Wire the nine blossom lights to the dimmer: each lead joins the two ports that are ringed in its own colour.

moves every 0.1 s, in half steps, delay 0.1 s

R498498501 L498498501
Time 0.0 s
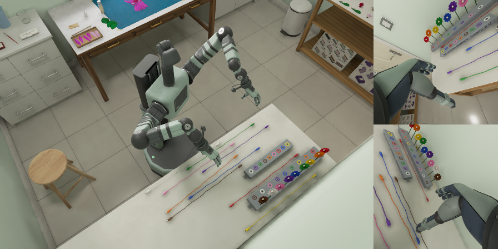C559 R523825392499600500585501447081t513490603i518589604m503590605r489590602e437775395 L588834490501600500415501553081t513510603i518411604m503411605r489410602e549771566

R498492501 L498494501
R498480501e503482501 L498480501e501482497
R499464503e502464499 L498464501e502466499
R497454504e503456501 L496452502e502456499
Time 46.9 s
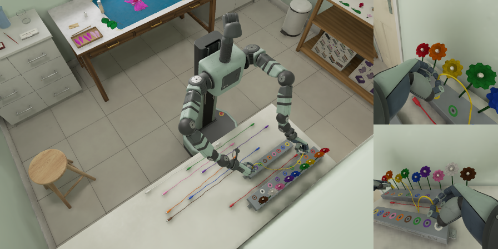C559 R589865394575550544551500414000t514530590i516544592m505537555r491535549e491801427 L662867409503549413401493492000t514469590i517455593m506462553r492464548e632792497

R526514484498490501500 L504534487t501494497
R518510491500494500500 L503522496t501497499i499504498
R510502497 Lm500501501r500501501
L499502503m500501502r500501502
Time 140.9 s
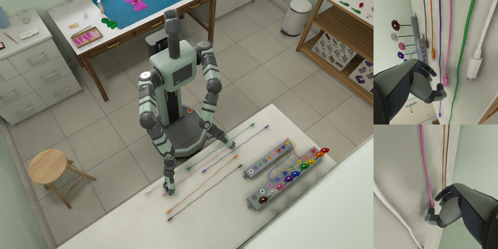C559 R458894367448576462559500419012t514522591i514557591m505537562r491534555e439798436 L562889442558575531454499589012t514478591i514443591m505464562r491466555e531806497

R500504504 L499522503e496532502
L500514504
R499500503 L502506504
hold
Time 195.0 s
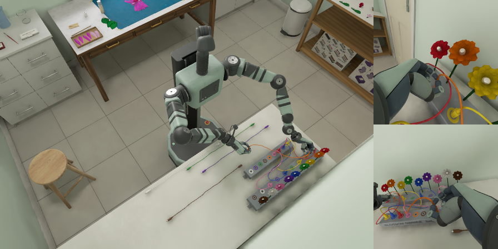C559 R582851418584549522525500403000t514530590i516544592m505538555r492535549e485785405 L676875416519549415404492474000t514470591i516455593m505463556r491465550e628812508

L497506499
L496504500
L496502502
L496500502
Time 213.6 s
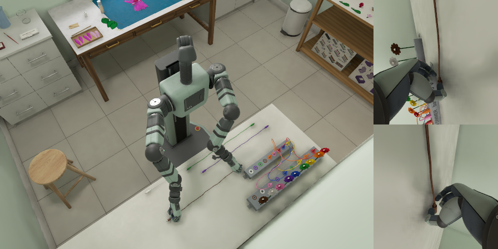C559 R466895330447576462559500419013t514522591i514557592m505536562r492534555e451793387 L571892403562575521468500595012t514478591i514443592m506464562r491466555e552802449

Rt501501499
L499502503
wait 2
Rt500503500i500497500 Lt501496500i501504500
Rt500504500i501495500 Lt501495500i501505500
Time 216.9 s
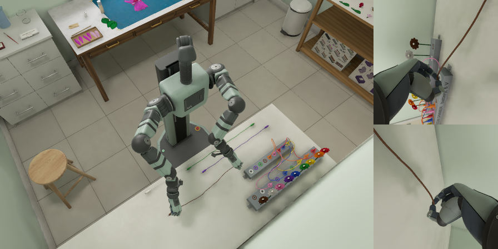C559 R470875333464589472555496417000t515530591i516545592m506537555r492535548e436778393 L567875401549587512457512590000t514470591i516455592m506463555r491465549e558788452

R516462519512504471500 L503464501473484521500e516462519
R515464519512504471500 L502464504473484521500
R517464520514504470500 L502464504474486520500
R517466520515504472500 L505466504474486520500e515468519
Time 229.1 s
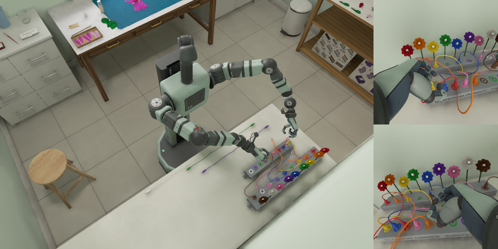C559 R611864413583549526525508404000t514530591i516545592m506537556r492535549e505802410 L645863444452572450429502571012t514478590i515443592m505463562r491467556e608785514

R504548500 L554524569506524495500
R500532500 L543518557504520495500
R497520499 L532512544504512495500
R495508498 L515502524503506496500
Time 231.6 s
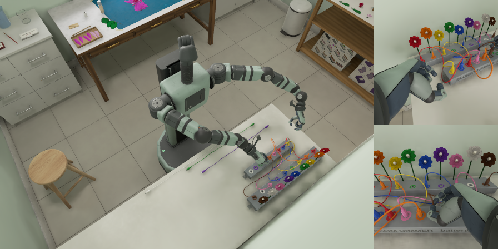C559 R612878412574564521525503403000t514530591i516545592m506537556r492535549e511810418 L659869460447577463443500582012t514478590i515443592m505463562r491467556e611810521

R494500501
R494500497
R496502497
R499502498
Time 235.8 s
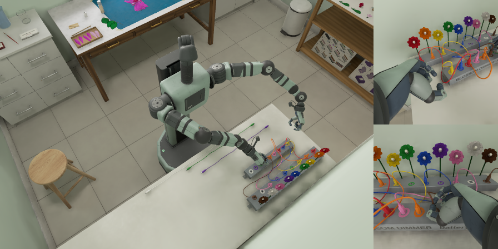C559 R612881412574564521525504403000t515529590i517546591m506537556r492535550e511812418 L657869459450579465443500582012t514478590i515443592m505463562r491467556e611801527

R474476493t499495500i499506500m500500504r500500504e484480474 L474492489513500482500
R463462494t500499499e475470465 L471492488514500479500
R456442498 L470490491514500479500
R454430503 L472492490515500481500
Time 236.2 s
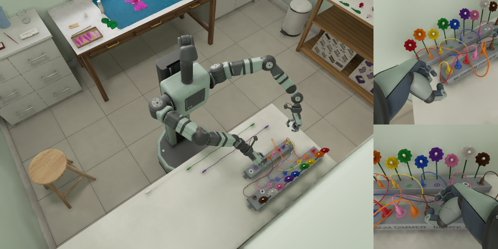C559 R607876411574564521525503403013t514522591i515557592m506536562r492534555e507807412 L653868457461588472443500582012t514478590i515443592m505463562r491467556e609789525

R455430510497498504500 L472494490513500482500
R454442503495498512500 L474492489512500480500
R446468483492496520500 L474492489514500479500
R439490464489494526500 L471494488515500481500
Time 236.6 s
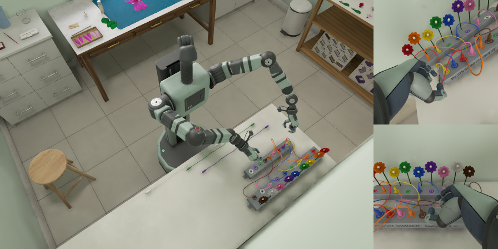C559 R597862412572567520525502403012t514522590i514557592m506536562r492534556e500794407 L648867455475595482443501582012t514478590i515443592m505463562r491467556e606778521

R433504449486494530500 L471494488515500481500
R432512443484494531500 L473492487514500479500
R432514443485494532500 L474494489512500480500
R432514443485494532500 L474494489513500482500
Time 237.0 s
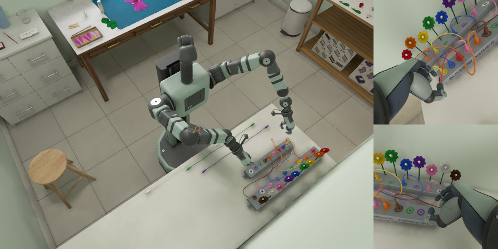C559 R582863401555582515530498405012t514522590i514557592m506536562r492534556e493786403 L643866452490599493443500582012t514478590i515443592m505463562r491467556e601769514

R431514446485492532500 L472494490515500481500e479478464
R431514446485492532500 L471494488514500479500
R432514443485494532500e482492491 L473494487514500479500
R432514443485494532500 L473494487515500481500
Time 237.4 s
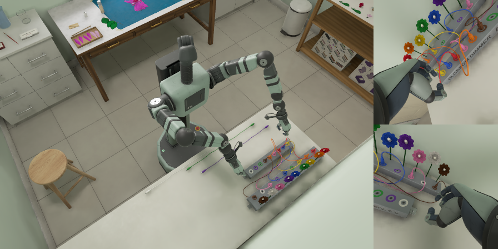C559 R567867388532594508536495407012t514522590i514557592m506536562r492534556e488781401 L638866450505600503443500582012t514478590i515443592m505463562r491467556e596763507

R432516443484494533500 L473496487513500482500
R433516445483492532500 L474496489512500480500
R433516445484492531500 L472494490514500479500
R433514445485494532500 L472494490515500481500
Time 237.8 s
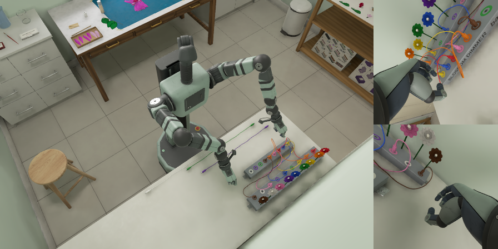C559 R551871375507600497542494410012t514522590i514557592m506536562r492534556e485779400 L633865447520597513443501582012t514478590i515443592m505463562r491467556e589759496

R432516443485494532500 L473494487515500481500
R433518445485494532500 L474496489515500481500
R433518445483494532500e502516495 L474496489512500480500
R434518446483492532500 L474496489512500480500
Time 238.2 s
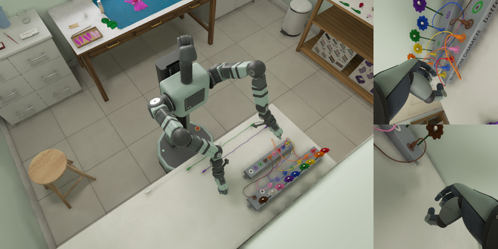C559 R536874362483598485548495413012t514522590i514557592m506536562r492534556e484779400 L628864445534591524443500582012t514478590i515443592m505463562r491467556e580758484

R433516445485492532500 L474496489514500479500
R433516445485494532500 L474498489515500481500
R434518446484494531500 L478498491511500483500
R439516453485494528500 L483498493511500486500
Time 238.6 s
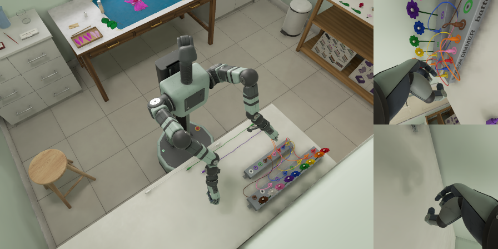C559 R521878349461588473554498416012t514522590i514557592m506536562r492534556e485783399 L622863442547582532443500582012t514478590i515443592m505463562r491467556e569760472

R454512463489496522500 L486496494508500489500e481516476
R467508476492496515500 L489498497505500493500e495512487
Le502508495
L499498503
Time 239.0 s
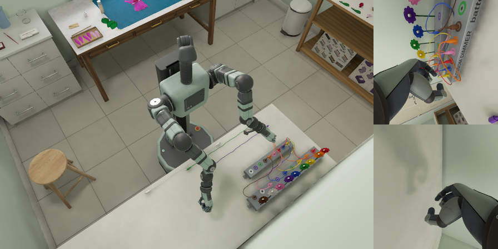C559 R510881340448578464558500418012t514522590i514557592m506536562r492534556e486787398 L619863441554576537443500582012t514478590i515443592m505463562r491467556e564763467

R499498503
hold
B498501500
B491502500
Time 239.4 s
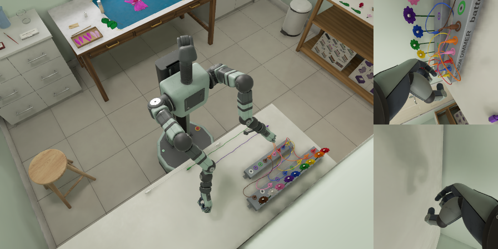C559 R509881339448577463558500419012t514522590i514557592m506536562r492534556e486787398 L619862441554575537443500582012t514478590i515443592m505463562r491467556e564763467

B479505500
B466509499
B456512499
B448514499
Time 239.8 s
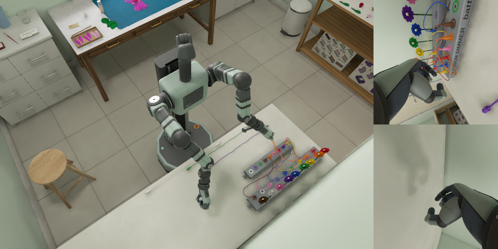C559 R506882347448577464558501419012t514522590i514557592m506536562r492534556e482786406 L616863448554575538443500582012t514478590i515443592m505463562r491467556e561763475

B443515499
B440515499
B441515499
B443515499
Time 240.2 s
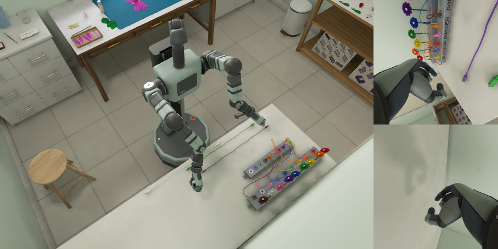C559 R496881371448577463558500418012t514522590i514557592m506536562r492534556e473787430 L607862473554576537443500582012t514478590i515443592m505463562r491467556e552763499

B449514500
B457511500
B467509499
B478506499
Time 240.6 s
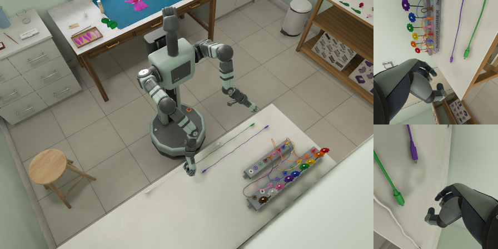C559 R488881394448577463558500418012t514522590i514557592m506536562r492534556e465787452 L599862495554576537443500582012t514478590i515443592m505463562r491467556e544763521

B490502500
hold
hold
hold
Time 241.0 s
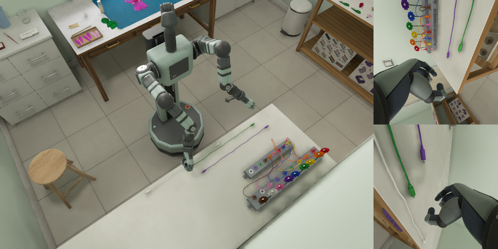C559 R486881399448577463558500418012t514522590i514557592m506536562r492534556e463787458 L597863500554576537444500583012t514478590i515443592m505463562r491467556e542763527

R498494505 L497496506
hold
hold
hold
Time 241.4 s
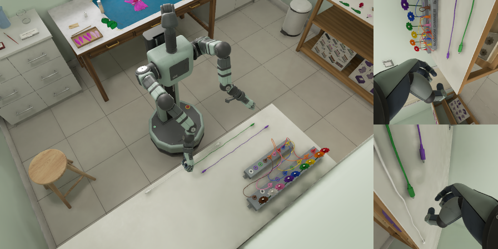C559 R486881399448577463558500418012t514522590i514557592m506536562r492534556e463787458 L596862500554576537444500583012t514478590i515443592m505463562r491467556e542763527

hold
hold
R499500503 L507512492
R499502503 L514526479
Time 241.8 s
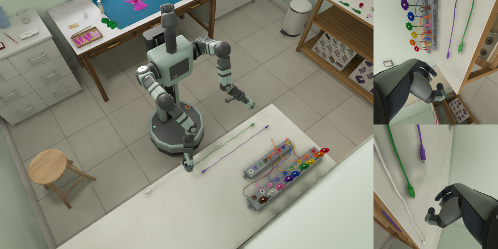C559 R486881399448577464558500418012t514522590i514557592m506536562r492534556e463787458 L597863500554575537444500583012t514478590i515443592m505463562r491467556e542763527

R498504501 L523542466
R500504500 L531554455
L533558451
R499502503 L531556455
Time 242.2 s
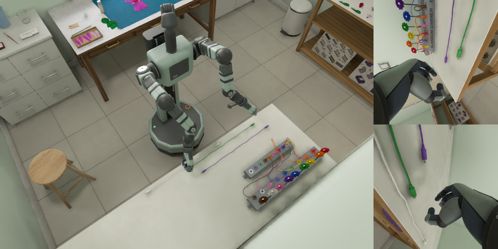C559 R486882399448577463558500418012t514522590i514557592m506536562r492534556e463788458 L602871493554576537443500582012t514478590i515443592m505463562r491467556e545773522

R497502504 L525544465
R497504504498502501500 L516532474
L509516486
R501500502500500500500
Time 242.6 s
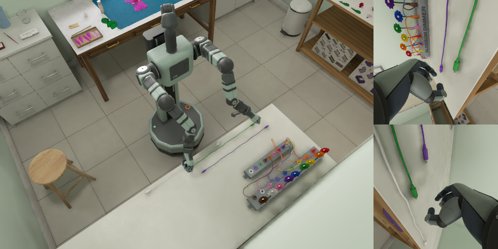C559 R486883399447577463557500418012t514522590i514557592m506536562r492534556e463789458 L607882484554576537443500582012t514478590i515443592m505463562r491467556e547786517

hold
hold
hold
hold
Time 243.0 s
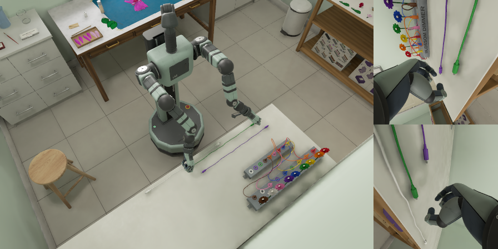C559 R486884399447577463557500418012t514522590i514557592m506536562r492534556e464789458 L608882483554576537443500583012t514478590i515443592m505463562r491467556e548787517

hold
R499498503
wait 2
R512512514 L486510494500498500500
R524524524 L472524485
R530532527498500501500 L465532480500498500500
R531534529 L465532480
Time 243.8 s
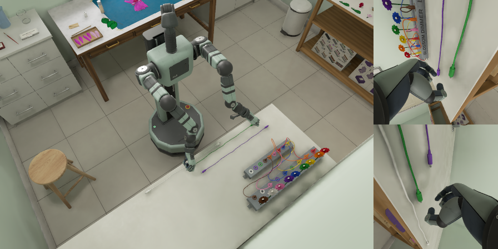C559 R488886402448577463557500418012t514522590i514557592m506536562r492534556e466792459 L605885482554576538443500582012t514478590i515443592m505463562r491467556e546790516

R523530522 L473528487
R511522512 L486522494
R504516507 L494516501
R500512504 L499512503
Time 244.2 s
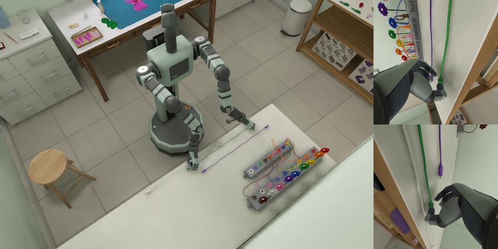C559 R493893406447576463557500418012t514522590i514557592m506536562r492534556e472798461 L599892478553576538442500582012t514478590i515443592m505463562r491467556e543796513

R501506502
L498502501
R498500501
Li499500500
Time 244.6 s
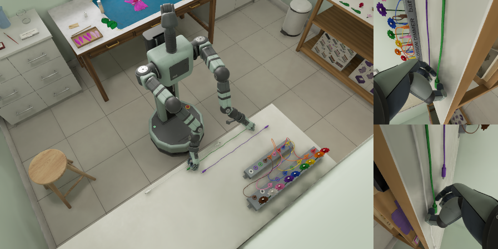C559 R494895406447576463557500418012t514522590i514557592m506536562r492534556e472800462 L599893478554575538442500582012t514478590i515443592m505463562r491467556e543798513

hold
hold
Ri500499500
hold
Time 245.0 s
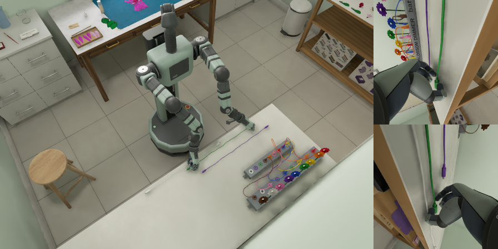C559 R494895406447576463557500418012t514522590i514557592m506536562r492534556e472800462 L599893478554576538442500582012t514478590i514443591m505463562r491467556e543798513

hold
Rt501500501
Rt501502500i500498500 Lt500498500i500501500
Rt501505500i501495500 Lt501495500i501505500
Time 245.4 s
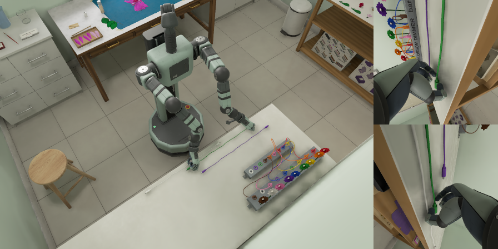C559 R494895406447576463557500418012t514522590i514556592m506536562r492534556e472800461 L599893478554576538442500582012t514478590i514443591m505463562r491467556e543798513

hold
Ri500495500
Rt500502500i500495500 Lt500498500i500505500
Rt500502500i500495500
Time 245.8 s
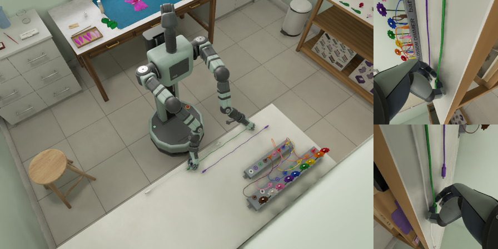C559 R494895406447576463557500418005t514526590i515551592m506536562r492534556e472800461 L599893478554576538442500582006t515474590i515447591m505463562r491467556e543798513

Rt500502500i500495500 Lt500498500i500504500
Rt500503500i500495500 Lt500498500i500504500
Rt500503500i500495500 Lt500498500i500504500
Rt500504500i501495499 Lt500497500i500504500
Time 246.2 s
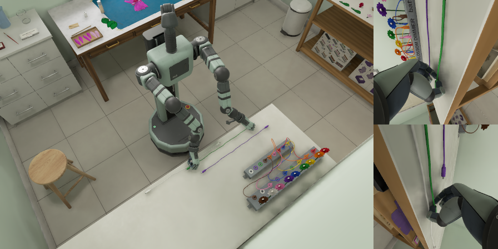C559 R494895406447576463557500418000t514528590i516546592m506536562r492534556e472800461 L599893478554576538442500582002t514472590i515451591m505463562r491467556e543798513

Rt500501499i500499499 Lt500496500i500504500
Rt501504498i501496498m500500499r500500499 Lt500496500i500504500
Rt501507497i501493497m500500497r500500497 Lt500500499i500501499
Rt501507497i501493496 Lt501496498i501505498m500500498r500499498
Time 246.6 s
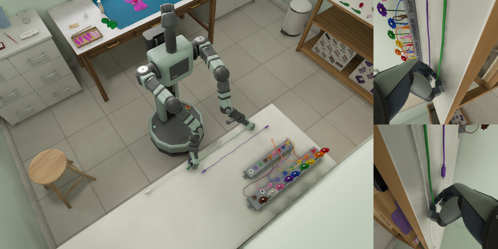C559 R494895406447576463557500418000t514529590i516545592m506536562r492534555e472800461 L599893478554576538442500582000t514470591i516454592m505463562r491467556e543798513

Rm500500497r500500498 Lt501493496i502507496m500500497r500500497
Rm500500497r500500498
Rr500500498 Lm500500497r500500498
Rm500500497r500500498 Lr500500498
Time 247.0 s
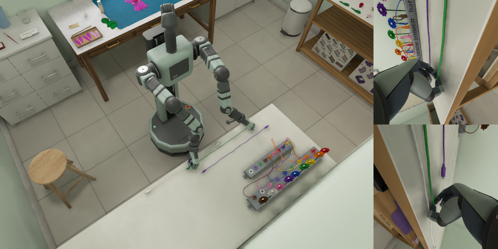C559 R494895406447576463557500418000t514529591i516544592m506536558r492534552e472800461 L599893478554575538442500582000t515469590i517454592m505463560r491466553e543798513

Lm500500497r500500498
Rm500500497r500500498
Lm500500497r500500498
hold
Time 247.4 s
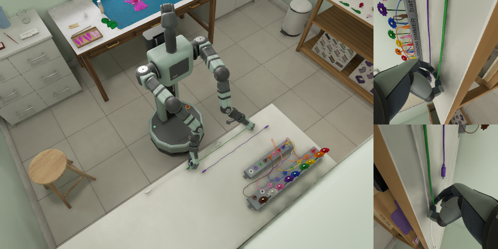C559 R494895406447576463557500418000t514529591i516544592m506536555r492534550e472800461 L600893478554575538442501582000t514469590i518454592m505463556r491466551e543798513

R499500503m500501499r500501498 L496502502m500500498r500499498
R500492504 L495494503499498503500
R503478505501500497500 L493482499496498505500
R508448507503500489500t501505497i501495497r500501499 L492454497489498506500t501495498i499506497m500499499r500499498
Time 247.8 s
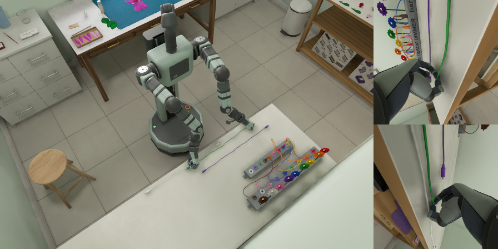C559 R494894406447577463557500418000t514529591i516544592m506537553r492535547e472800462 L599892478552577538441500581000t514469590i518454592m505463554r491465549e543797513

R511424512507502483500t501504498i501496498r500501500 L487432496485496510500t501497499i499504498r500499499
R511416517510504477500m500500501r500500501 L486422498479492516500t501498499i499503498m500500501r500499500
R514420522513504473500m500500502r500500502 L489424501475490517500i500504498r500500502
R515436528516506469500e443444489 L492438506473490518500t501497499m500500502
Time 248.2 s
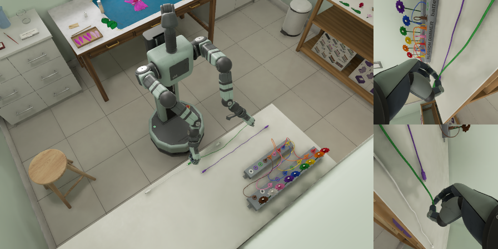C559 R497878409459586469555497417000t515529591i516544592m506537554r492536548e466785460 L596878477544585529438506578000t514469590i516455592m505463554r491464548e545783517

R514450531516506469500e442460487 L496452513472490519500
R513458534515504468500 L498460517471490522500
R514462536515504468500 L498462519471490522500
R514464536514506470500 L498462519470490520500
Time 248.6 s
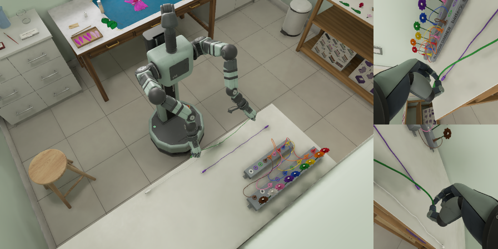C559 R501868416480596481551494414000t515529591i516544592m506537555r492536549e453774458 L595868479528595512431512571000t514469590i516455592m505463555r491465549e551769528

R514464536515506468500 L498464519472490519500
R512464536515504468500 L499464521472490519500
R512464536515504468500 L498464519470490520500
R514466536515506468500 L498468519471490522500
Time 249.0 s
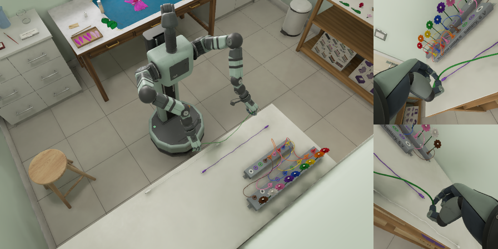C559 R505860424503600492546492411000t515529591i516544592m506537555r492536549e441769457 L594860482513599491424516563000t514469590i516455592m505463555r491465549e559761542

R513470534516506469500 L498472519473490521500
R510480533516504469500 L500480518472490519500
R509488531515504468500 L499488516470490520500
R510494528515504468500 L498492517470490520500e541522562
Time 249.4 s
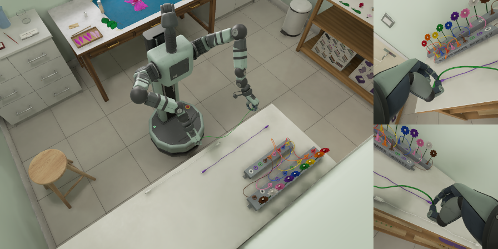C559 R509855432527596503540492409000t515529591i516544592m506537555r492536549e430769456 L594855485499595470417516553000t514469590i516455592m505463555r491465549e567759556

R510496528515504468500 L498494517472490519500
R508498529513504468500 L499496516472490519500
R508498529513506468500 L497496515470492520500
R510498528515506468500 L497496515470492520500
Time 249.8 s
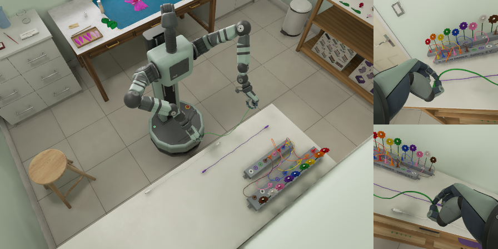C559 R512853438550586512535493406000t515530590i516544592m506537555r492536549e421774453 L593853487488585449411513543000t514469590i516455592m505463555r491465549e575764570

R510498528515504468500 L497496515470490520500
R508498529515504468500e468550487 L497498515470490520500
R508498529515504468500e471552488 L497498515472490519500
R510498528515504468500e481550490 L497496515472490519500
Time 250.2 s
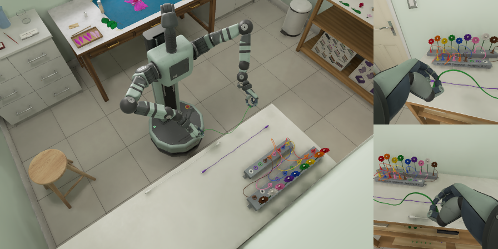C559 R515852445570569518529496404000t515530590i516544592m506537555r492536549e415783451 L593852490480569430406508534000t514469590i516455592m505463555r491465549e581773582

R509498527514504470500e486548491 L497498515472492519500
R508498523510504477500 L498498513477492516500
R505498518507502483500 L497496508483494511500
R502498508503502489500 L497498504
